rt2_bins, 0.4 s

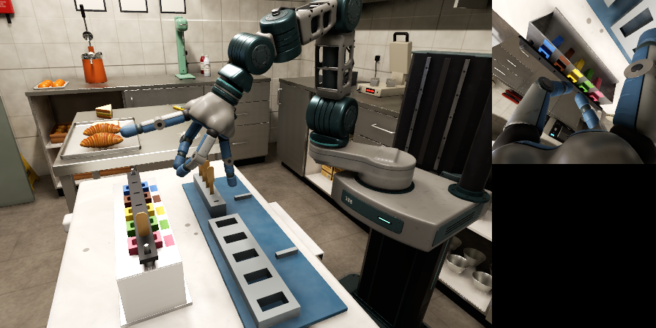R 602 -111 1046, 58 -9 -81, 15 99 0, 12, tips 0 -16 157, 124 0 138, 0 16 157, -124 0 138. Base. Camera 776 420 1297, -48 -77 -41, -85 53 0

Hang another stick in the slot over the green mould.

0 77 82 118 128 127 125 235 128 128 128 128 128 128 128 128 128 128 128 128 128 128 128
